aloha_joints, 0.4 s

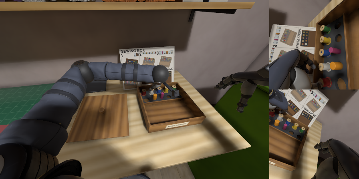R joints -22 130 33 118 106 -45 33, 494 -226 1036, 0 0 -100, 94 34 0, 96, tips 15 -12 123, 21 106 124, 4 106 125, -13 107 122, -28 104 102. L joints 91 25 -90 102 47 -88 49, 588 76 916, 16 41 -90, -94 35 -1, 22, tips 15 -21 124, 15 -73 126, 6 -44 74, -10 -40 66, -22 -39 60. Torso joints 586. Base. Head 20 42. Camera 129 27 1305, 70 25 -67, 34 -94 0
[1.594, 0.430, -1.567, 1.786, 0.814, -1.544, 0.848, 0.23, 0.015, -0.021, 0.124, 0.015, -0.073, 0.126, 0.006, -0.044, 0.074, -0.010, -0.040, 0.066, -0.022, -0.039, 0.060, -0.376, 2.271, 0.573, 2.055, 1.851, -0.784, 0.568, 1.00, 0.015, -0.012, 0.123, 0.021, 0.106, 0.124, 0.004, 0.106, 0.125, -0.013, 0.107, 0.122, -0.028, 0.104, 0.102, 0.586, 0.000, 0.000, 0.000, 0.348, 0.731]

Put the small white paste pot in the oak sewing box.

[1.576, 0.732, -1.514, 1.958, 0.859, -1.491, 0.851, 0.29, 0.016, -0.017, 0.124, 0.015, -0.076, 0.126, 0.006, -0.044, 0.074, -0.010, -0.040, 0.066, -0.021, -0.039, 0.060, -0.376, 2.269, 0.570, 2.057, 1.847, -0.781, 0.570, 1.00, 0.015, -0.012, 0.123, 0.021, 0.106, 0.124, 0.004, 0.106, 0.125, -0.013, 0.107, 0.122, -0.028, 0.104, 0.102, 0.587, 0.000, 0.000, 0.000, 0.347, 0.733]
